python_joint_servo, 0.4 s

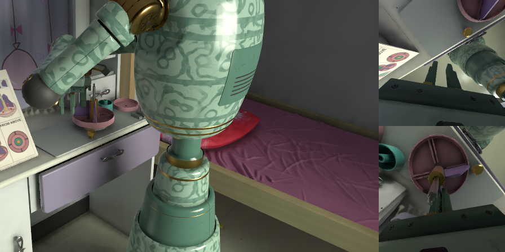R joints 55 -3 -72 55 78 -99 31, 471 19 100, 0 0 -100, -81 59 -1, 3. L joints 33 38 -52 114 90 -124 53, 361 187 158, 0 0 -100, -72 -69 1, 22. Torso joints 425. Base. Camera -647 1036 752, 48 -77 -43, -82 -57 11
right.servo_j([0.954, -0.050, -1.260, 0.961, 1.353, -1.722, 0.543])
right.gripper.move(0.003)
left.servo_j([0.574, 0.664, -0.912, 1.994, 1.574, -2.161, 0.931])
left.gripper.move(0.022)
torso.move(0.425)
base.move(0.000, 0.000, 0.000)

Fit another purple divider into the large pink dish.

right.servo_j([0.952, -0.050, -1.261, 0.961, 1.352, -1.719, 0.539])
right.gripper.move(0.020)
